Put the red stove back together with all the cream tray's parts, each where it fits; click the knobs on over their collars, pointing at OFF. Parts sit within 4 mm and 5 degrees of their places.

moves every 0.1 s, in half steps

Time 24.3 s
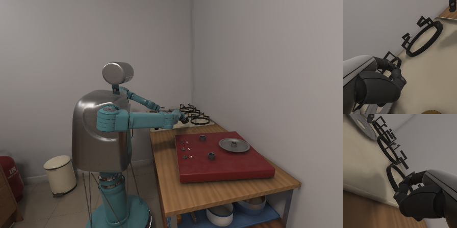C516 R523621565531592523538466586000t532578595i529610622m505540564e486571462 L483619616529594518412534466000t533422595i529390621m505460564e383552614

B500538501
B500548501
B499556501
B499560501
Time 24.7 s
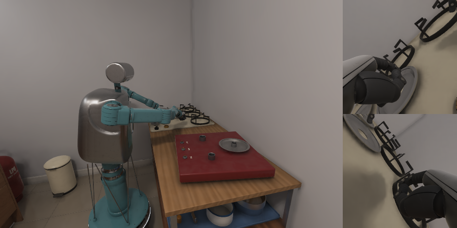C516 R518621588531592523537466586000t532578595i529610622m505540564e482571482 L478619639529594518412533466000t533422595i529390621m505460564e378552634

B500561501
B500559500
B500554500
B499547501
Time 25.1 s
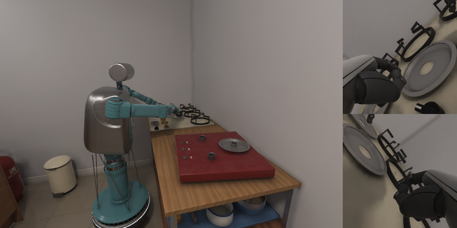C516 R513621613531592523537466586000t532578595i529610622m505540564e476571508 L472619665529594518412533466000t533422595i529390621m505460564e373552660

B499537501
B500525500
L500498497500500500500 B500512500
hold
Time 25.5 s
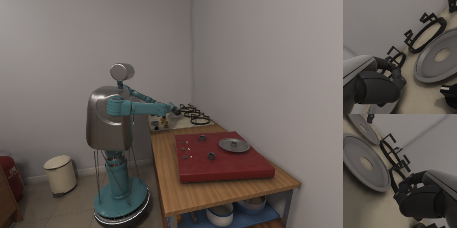C516 R511621623531592523537466586000t532578595i529610622m505540564e474571520 L470619674529594518412533466000t533422595i529390621m505460564e370552672

hold
hold
hold
hold
